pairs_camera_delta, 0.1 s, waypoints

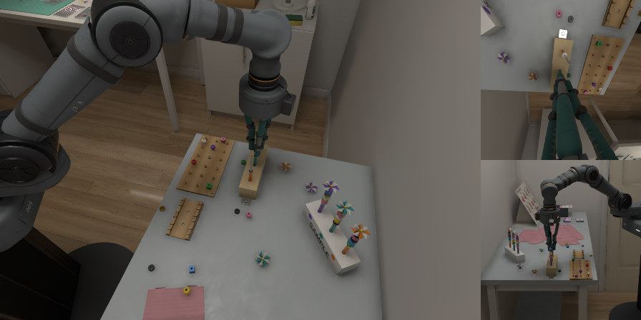R 43 -33 717, -2 64 77, -81 43 -39, 13. Base. Camera 647, 1 -64 -77

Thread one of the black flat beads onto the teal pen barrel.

position x=+0 y=+12 z=+14 rotation rx=+0.0 ry=+0.3 rz=+0.4 grip=-13 | base forward=+0 left=+0 turn_left=+0.0
